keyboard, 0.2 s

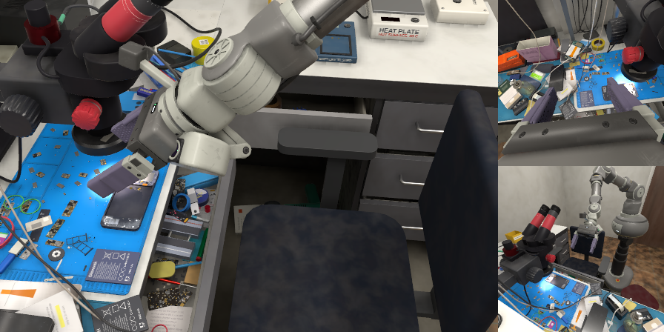R -178 463 478, -76 64 8, 10 0 100, 94. Camera 727, 0 71 71, 100 0 0

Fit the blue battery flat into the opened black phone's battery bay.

> f20
